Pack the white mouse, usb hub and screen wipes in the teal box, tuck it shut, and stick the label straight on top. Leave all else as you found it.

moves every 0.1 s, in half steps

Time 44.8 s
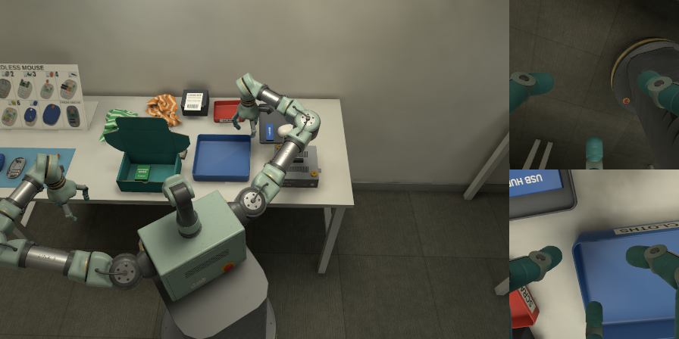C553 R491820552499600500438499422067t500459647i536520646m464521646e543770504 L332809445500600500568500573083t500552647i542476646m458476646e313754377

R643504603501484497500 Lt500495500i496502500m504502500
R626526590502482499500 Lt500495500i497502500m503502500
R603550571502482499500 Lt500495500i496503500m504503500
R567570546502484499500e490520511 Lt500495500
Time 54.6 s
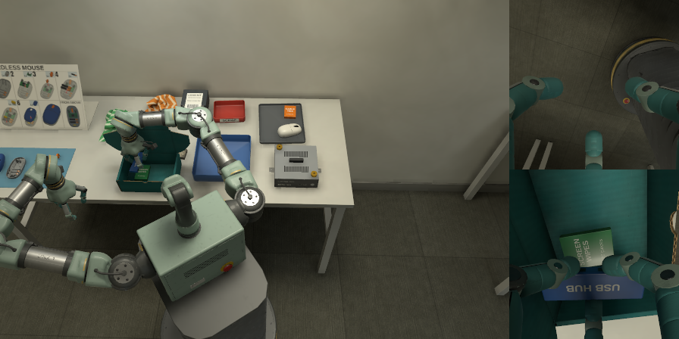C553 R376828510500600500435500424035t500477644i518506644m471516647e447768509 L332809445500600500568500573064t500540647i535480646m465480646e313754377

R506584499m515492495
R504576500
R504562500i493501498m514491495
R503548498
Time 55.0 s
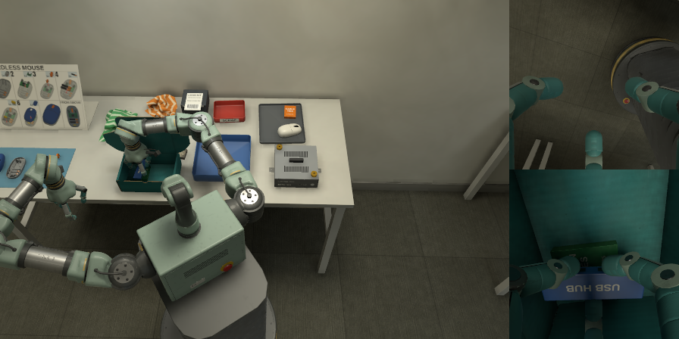C553 R377840510500600500438500422034t500477644i518506644m471516647e447776510 L332809445500600500568500573064t500540647i535480646m465480646e313754377

R503538498t500503499i495501498m511493497
R503524498t500501499i498500499m504498499
Rt500499500i501500500m500501500
Rt500498500i502501500m499501500
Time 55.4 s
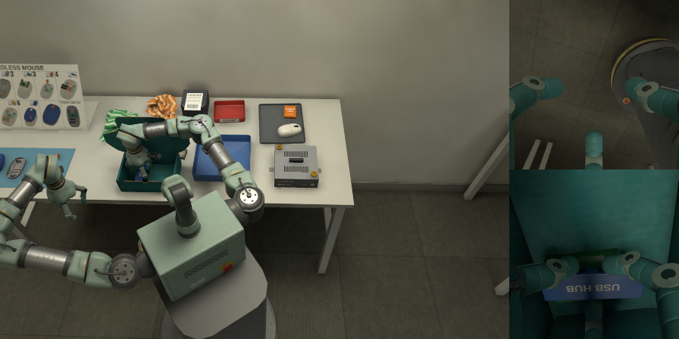C553 R377844510500600500438500422037t500476644i519506644m470517647e447779510 L332809445500600500568500573064t500540647i535480646m465480646e313754377

Rt500497500i503502500m498501499
R503498501t500496500i504503500m497502499
Rt500491502i511509502m494504500
Rt500491502i510509502m496502500
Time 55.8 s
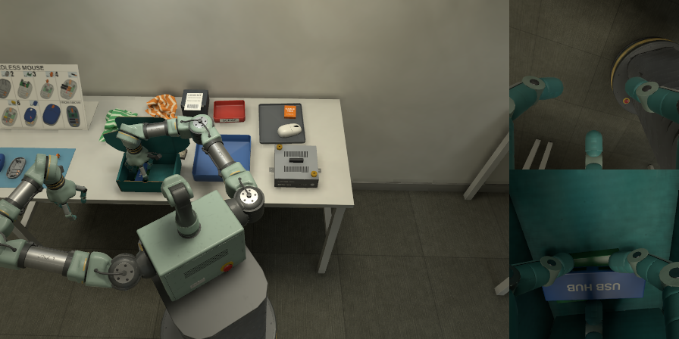C553 R377844510500600500438500422051t500468646i526512645m465520646e447780510 L332809445500600500568500573064t500540647i535480646m465480646e313754377

Rt500493501i508508502m500500501
Rm503499500
Rt500498500
hold
Ri501501500m502499500
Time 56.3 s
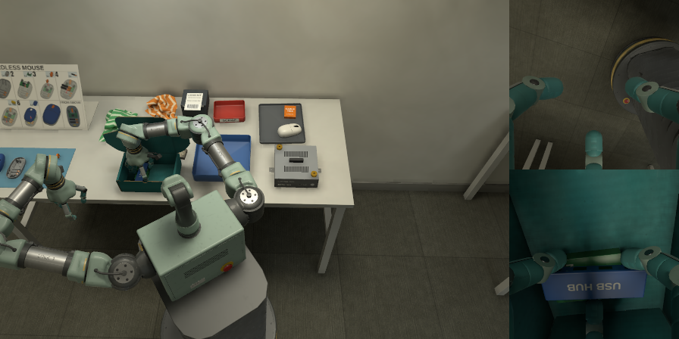C553 R377844510500600500438500422058t500463646i532518646m468519647e447780510 L332809445500600500568500573064t500540647i535480646m465480646e313754377

Rm501499500
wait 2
R503478498 Lt500498500i498502500m502502500
R503458498 Lt500493498i491506498m509506498
R503432498 Lt500498500i498501500m502501500
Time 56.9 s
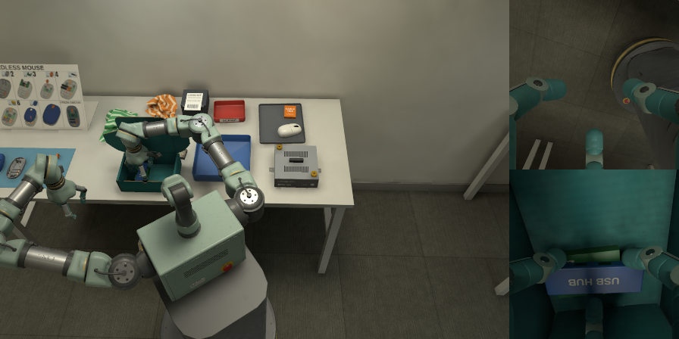C553 R377841510500600500438500422058t500463646i533518646m468519647e447778510 L332809445500600500568500573054t500536646i530483646m470483646e313754377

R506414499500498500500 Lt500491498i489506497m511506497
R522394494500492500500 Lt500499501i499501501m501501501
R548384487500486500500t500497500i502502500m497501500 Lt500497501i498501501m502501501
R593406477500474500500 Lt500498501i500500501m500500501
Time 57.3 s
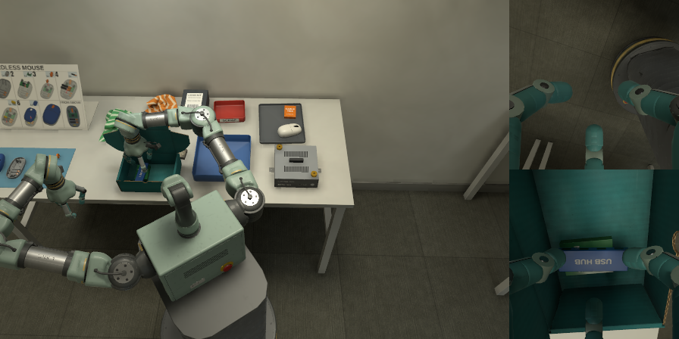C553 R380826509500600500441500419061t500462646i533519646m467519647e450769510 L332809445500600500568500573048t500533646i527484646m473484646e313754377

R635442468500462500500t500496500i503502500m496502500 Lt500496499i495503499m505503499
R666474462500452500500t500496500i503502500m497502500 Lt500497500i498501500m502501500
R678488459500448500500t500496500i504502500m496503500 Lt500496499i496502499m504502499
R684494458499446498500t500496500i504502500 Lt500488497i487508495m513508495
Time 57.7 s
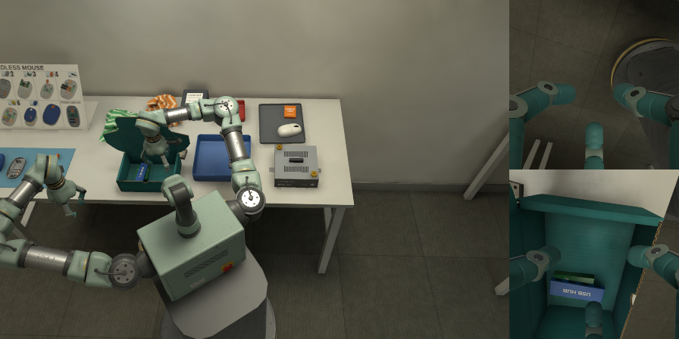C553 R404821504500600501462500408070t500457646i537521646m463521647e470763517 L332809445500600500568500573038t500528646i523487645m477487645e313754377

R685496462499446498500t500496500i504502500m496502500 Lt500496501i497501501m503501501
R684498481499444498500t500496500i504502500m496502500 Lt500499502i499500502m501500502
R684498504499442498500t500496500i504502500m496502500 Lt500501501i500500501m500500501
R675498540499442498500t500496500i504502500m496502500 Lt500492497i491506496m509506496
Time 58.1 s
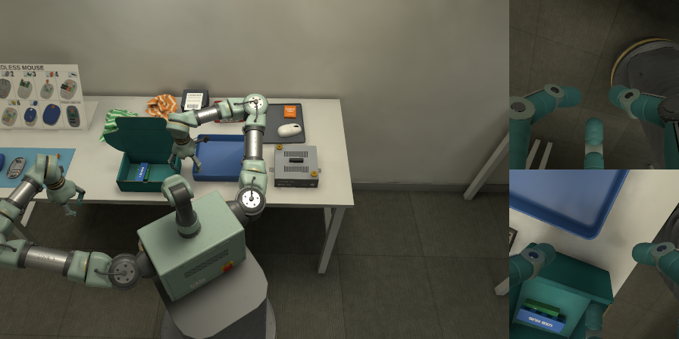C553 R431820502500600501490501400080t500452646i541524646m459524647e496762519 L332809445500600500568500573028t500523646i518489645m482489645e313754377

R667498568499442498500t500496500i503502500m497502500 Lt500499500i501500501m499500501
R654498594499444498500t500496500i504503500m496503500
R646498608499444498500t500496500
R643498615499446498500t500495500i504503500m496503500
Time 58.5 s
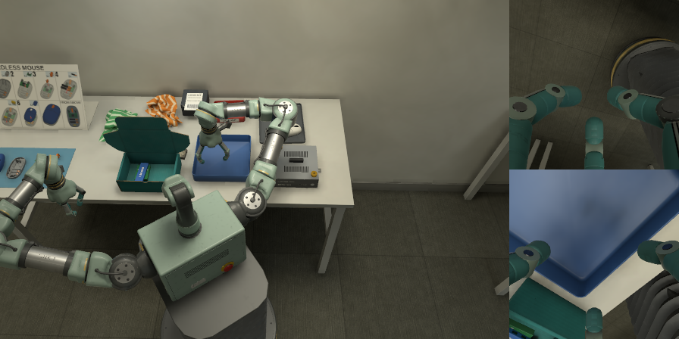C553 R455820516500600500520500402089t500447646i545526646m455526647e522763513 L332809445500600500568500573029t500523646i519489647m481489647e313754377

R643498615500446500500
R647498613500446500500i503501500m497501500
R650498611502444499500
R651496608502444499500
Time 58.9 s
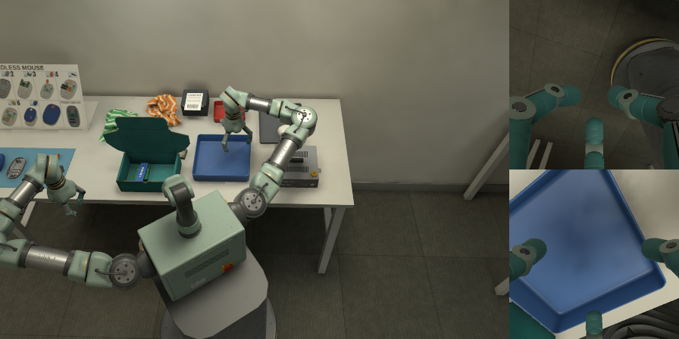C553 R477820534499600500546500411095t500444646i548528646m452528647e539766506 L332809445500600500568500573029t500523646i520489647m480489647e313754377

R652496607502444499500
R650496606502444499500
R651496605502446499500
R650496606502446499500
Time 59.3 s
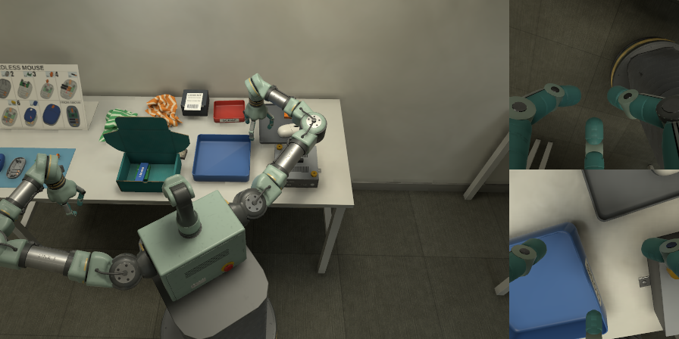C553 R499820551499600499569500428096t500444646i548528646m452528647e547768500 L332809445500600500568500573029t500523646i520489647m480489647e313754377

R651496605502446499500
R650498606502444499500
R646502604502444499500
R629522591503444498500
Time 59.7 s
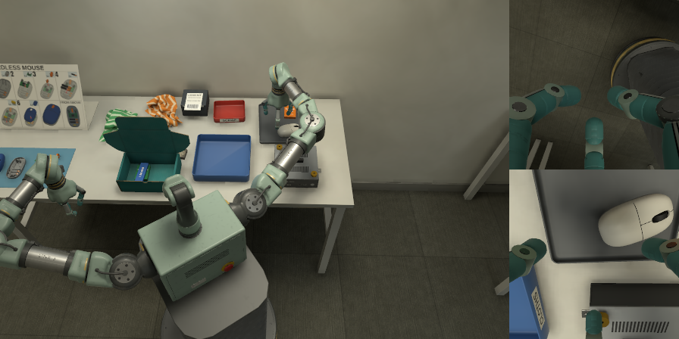C553 R522821568499600499587501450096t500444646i549528646m452528647e547768501 L332809445500600500568500573029t500523646i520489647m480489647e313754377

R607548574503444498500
R571568549503452498500
R540572528503462498500
R516554511502476499500
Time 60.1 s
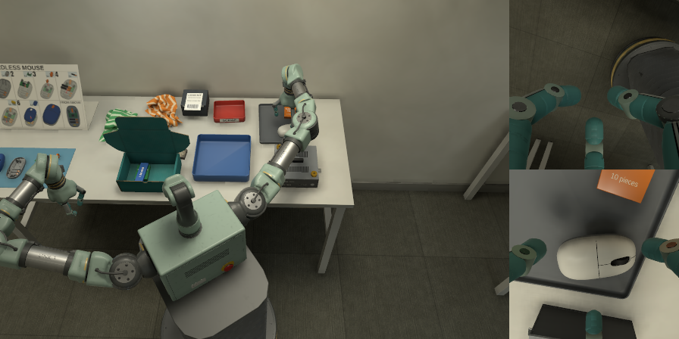C553 R533831576500600500596500472096t500444646i549528646m451528647e541771505 L332809445500600500568500573029t500523646i520489647m480489647e313754377

R504530502502486499500
hold
hold
hold
hold
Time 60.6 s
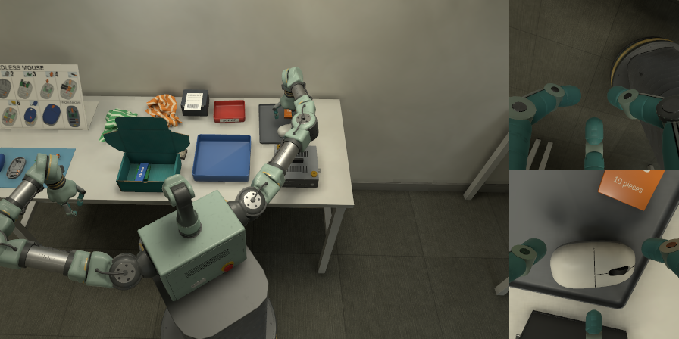C553 R534833576500600500597500477096t500444646i549528646m451528647e541773506 L332809445500600500568500573029t500523646i520489647m480489647e313754377

hold
hold
R497496495
R496494493
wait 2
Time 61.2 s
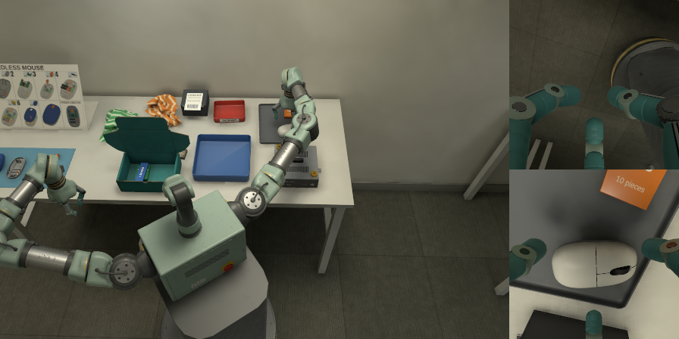C553 R533833576500600500597500476096t500444646i549528646m451528647e542773505 L332809445500600500568500573029t500523646i520489647m480489647e313754377

hold
R501510490500498500500
R502524485500494500500
R504538484
R503542486
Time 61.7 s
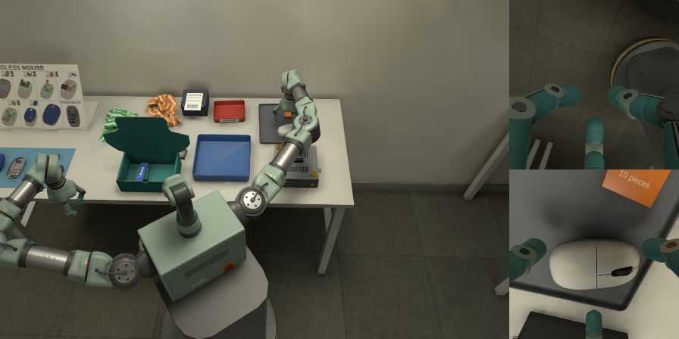C553 R534836574500600500598500478096t500444646i549528646m451528647e543774504 L332809445500600500568500573029t500523646i520489647m480489647e313754377

R502542492
R500542493500498500500
R500540496
R498538497
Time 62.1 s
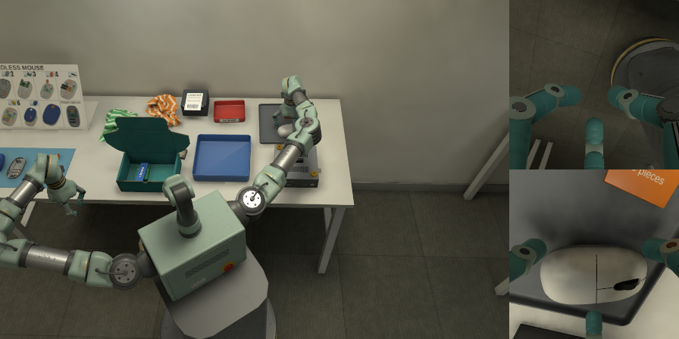C553 R534843574500600500598500480096t500444646i549528646m451528647e544777504 L332809445500600500568500573029t500523646i520489647m480489647e313754377

R498526497
R499514498
hold
hold
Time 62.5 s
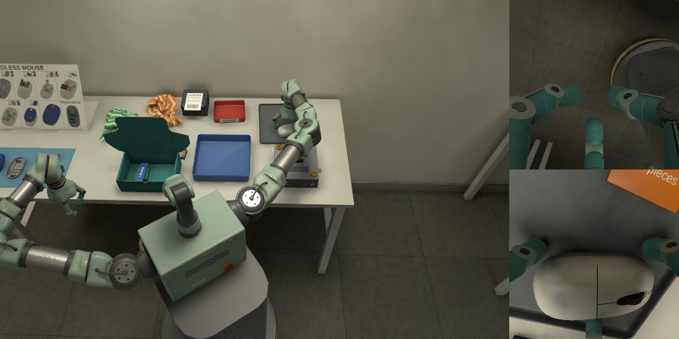C553 R534847574500600500598500480096t500444646i549528646m451528647e544778504 L332809445500600500568500573029t500523646i520489647m480489647e313754377

hold
Rt500505500i496498500m504498500
Rt500506500i495498500
Ri495498500m504498500
Rt500505500i495497500m504498500
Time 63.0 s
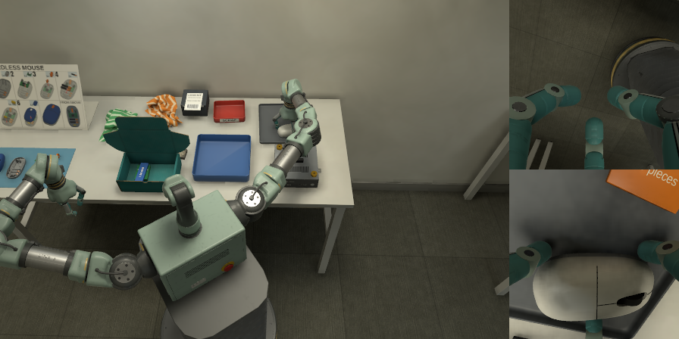C553 R534847574500600500598500480087t500449646i544526646m455526647e544778504 L332809445500600500568500573029t500523646i520489647m480489647e313754377

Rt500505500i496497500m504498500
Rt500505500i496497500m504498500
Rt500504500i496497500m504498500
Rt500505500i496498500m504497500
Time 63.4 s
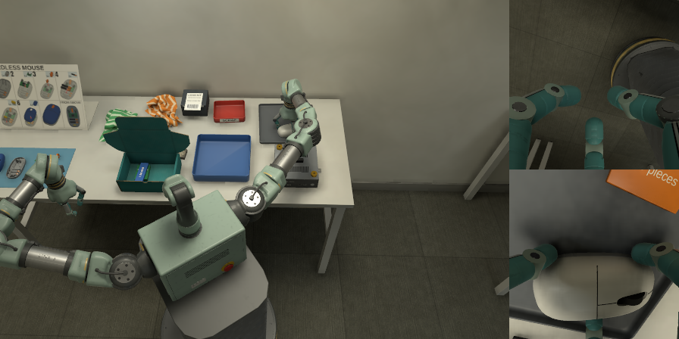C553 R534847574500600500598500480077t500455646i540523646m458524647e544778504 L332809445500600500568500573029t500523646i520489647m480489647e313754377

Rt500500501i499500500m500499500
Rt500504500i493497499m507496499
Rt500510498i486493497m514492497
Rt500514497i482490496m519489496
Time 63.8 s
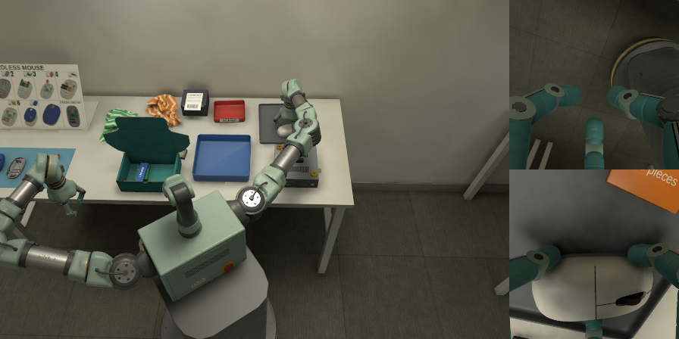C553 R534847574500600500598500480072t500458646i537520646m459523646e544778504 L332809445500600500568500573029t500523646i520489647m480489647e313754377

R500492496i484492496m519489496
R500476496t500509498i484496497m520489496e495486503
R500454496i484498497
R498420497500494500500i484499497m520490496
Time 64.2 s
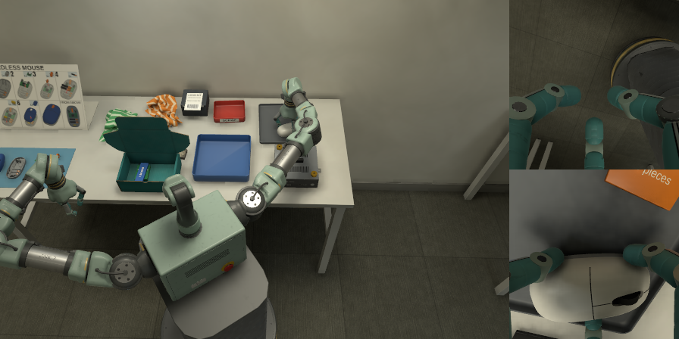C553 R534844574500600500598500480068t500461646i536517646m458523647e544777504 L332809445500600500568500573029t500523646i520489647m480489647e313754377

R495392496500488500500
R477368486500480500500
R458362472500474500500i484500497m520491496
R418388449500470500500
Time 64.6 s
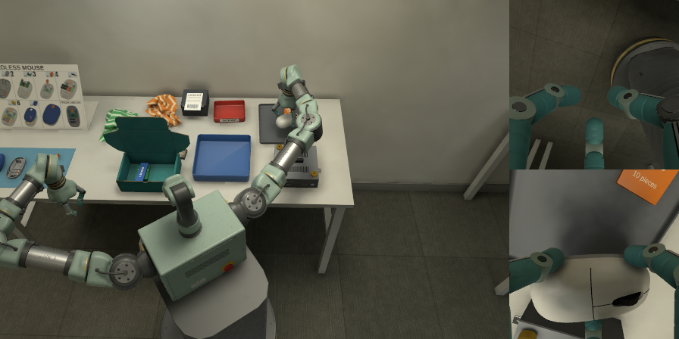C553 R530826572500600500599500490068t500461645i535518646m458523647e545770503 L332809445500600500568500573029t500523646i520489647m480489647e313754377

R387426428500470500500
R363464414500470500500i484500497
R350484408500472500500
R346494406500472500500t500506499
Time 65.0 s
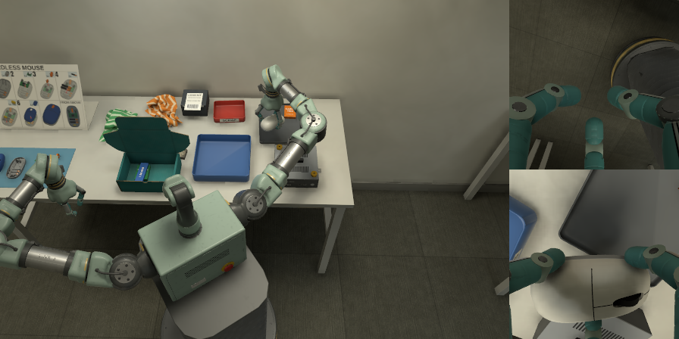C553 R510819560500600500600500506069t500462645i535519646m457524647e547767500 L332809445500600500568500573029t500523646i520489647m480489647e313754377

R344498402500472500500e476482514
R344500402500472500500i484500497e462482525
R342500403498472501500e450474530
R344502402498474501500m521491496e435478539
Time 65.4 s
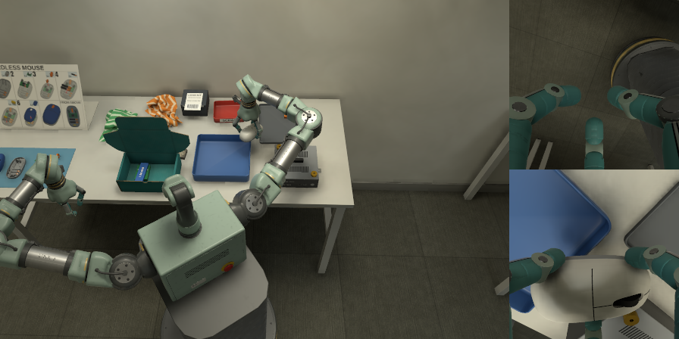C553 R486820546501600501598499520069t500462646i535520646m457524647e544764502 L332809445500600500568500573029t500523646i520489647m480489647e313754377

R344502402498474501500t500505499
R344502402498474501500
R347500400498472501500
R350500394498472501500t499504499i484500497
